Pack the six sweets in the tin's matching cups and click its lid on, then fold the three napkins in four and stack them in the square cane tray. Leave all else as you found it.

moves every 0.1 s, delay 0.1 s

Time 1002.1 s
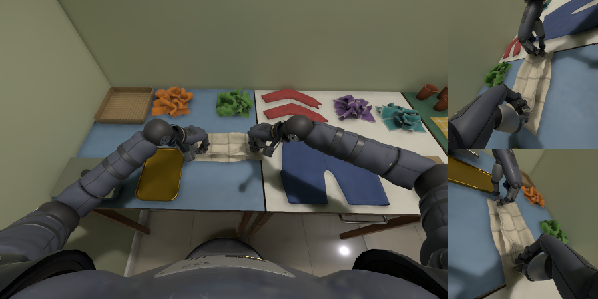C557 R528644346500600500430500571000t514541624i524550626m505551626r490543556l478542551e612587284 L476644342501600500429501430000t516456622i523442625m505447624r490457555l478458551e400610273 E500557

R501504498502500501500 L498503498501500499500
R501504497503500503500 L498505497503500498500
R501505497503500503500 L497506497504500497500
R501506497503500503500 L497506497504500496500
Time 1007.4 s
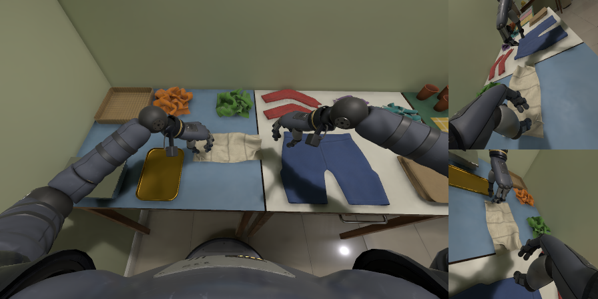C557 R549624341500600500430500571030t515524624i524569626m506570625r490540566l479539560e627571272 L479640340501600501406501467017t515469624i523437625m506436625r490460566l479461559e399604281 E500557

L502510498499511501500i500499500
L501511499499506501500
L501513499
L501512499
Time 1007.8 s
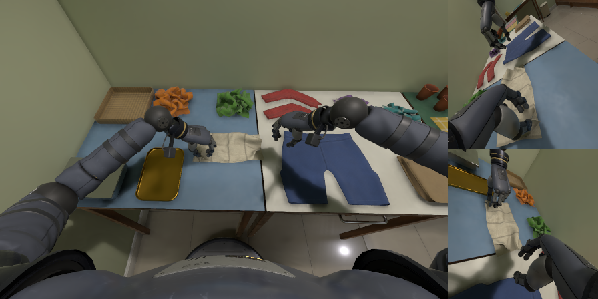C557 R549624340500600500430500571030t515524624i524569626m506570625r490540566l479539560e627571272 L480645339500600500402500480020t515471624i524436625m506436625r490460566l479461559e400604282 E500557

L500509499
L499506500
L500504500
hold
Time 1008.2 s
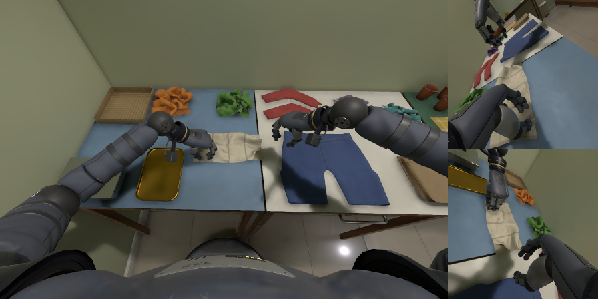C557 R549624341500600500430500571030t515524624i524569626m506570625r490540566l479539560e627571272 L480649339500600500402500479020t515471624i524436625m506436625r490460566l479461559e401605281 E500557

hold
hold
L498500500t500509500i500489500m500490500
L497500500t500511500i500484500m500488500
L496500499i500484500
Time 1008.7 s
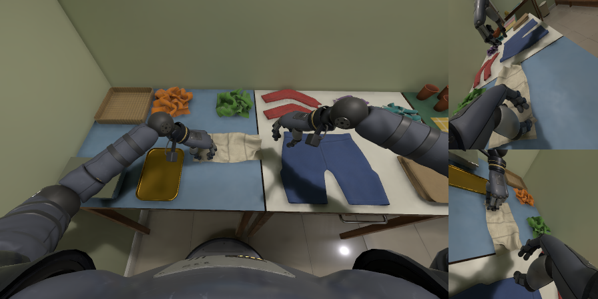C557 R549624341500600500430500571030t515524624i524569626m506570625r490540566l479539560e627571272 L479649339500600500402500479028t515475624i524431625m506431625r490460566l479461559e400605281 E500557

L496500499i500489499
L497500499
L497500499i500499500
L497500499i500505501
